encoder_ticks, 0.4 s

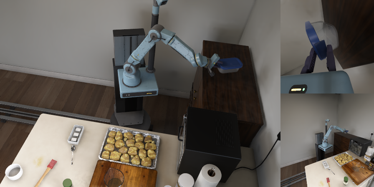R joints -58 22 -6 92 72 45 161, 343 576 364, -6 91 -41, 1 -41 -91, 28. Torso joints 564. Base. Camera 1583 -199 1497, -67 12 -73, 14 99 4
1386,2296,1978,3099,2866,2556,3875,28,564,0,0,2048

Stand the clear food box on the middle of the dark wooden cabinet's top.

1356,2328,2008,3122,2979,2487,3802,0,564,0,0,2048
